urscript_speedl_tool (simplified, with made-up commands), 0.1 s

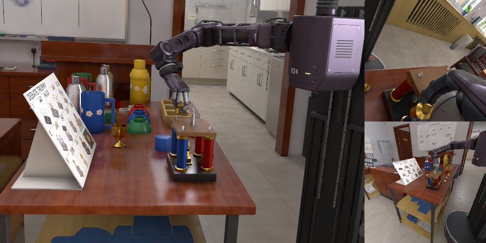R 9 306 1448, 0 100 0, 64 0 -77, 18, tips 13 22 104, 20 52 105, 5 53 105, -8 36 47, -18 35 43. Base. Camera 1245, 1 23 97, 100 -5 0

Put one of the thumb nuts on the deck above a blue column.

speedl(in_tool([-0.136, 0.102, -0.072, -0.01, 0.02, -0.46]), a=5)
rq_move(244)
set_thumb([0.000, 0.000, 0.000])
set_index([0.000, 0.000, 0.000])
set_middle([0.000, 0.000, 0.000])
set_ring([0.000, 0.000, 0.000])
set_little([0.000, 0.000, 0.000])
set_base([0.000, 0.000, 0.00])
